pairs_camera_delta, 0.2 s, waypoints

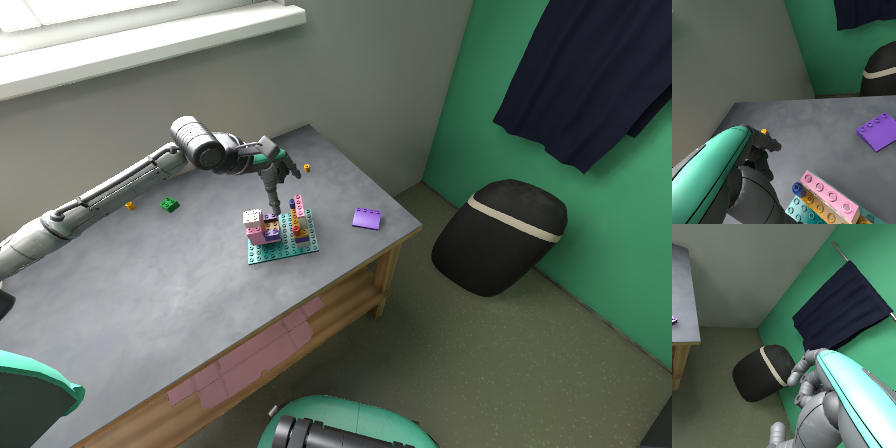R 357 -25 190, 5 61 79, 21 -78 59, 28, tips 16 17 107, 16 76 108, 7 43 74, -10 40 66, -22 40 59. L -107 -73 573, 25 63 73, -30 77 -56, 70, tips 15 12 123, 15 -103 125, 6 -44 75, -10 -41 66, -22 -39 59. Base. Head 12 40. Camera 507, -5 -61 -79

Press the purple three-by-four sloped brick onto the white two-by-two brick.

R: grip=+1 thumb thumb_x=-1 thumb_y=+0 thumb_z=+0 index index_x=+0 index_y=+0 index_z=+0 middle middle_x=+0 middle_y=+0 middle_z=-1 ring ring_x=+0 ring_y=+0 ring_z=+0 little little_x=+0 little_y=+0 little_z=+0 | L: position x=+0 y=-4 z=-5 rotation rx=+0.0 ry=+0.2 rz=+0.2 grip=-9 thumb thumb_x=+0 thumb_y=-8 thumb_z=+1 index index_x=+0 index_y=+5 index_z=+1 middle middle_x=+0 middle_y=+0 middle_z=-1 ring ring_x=+0 ring_y=+0 ring_z=-1 little little_x=+1 little_y=+0 little_z=+0 | base forward=+0 left=+0 turn_left=+0.0
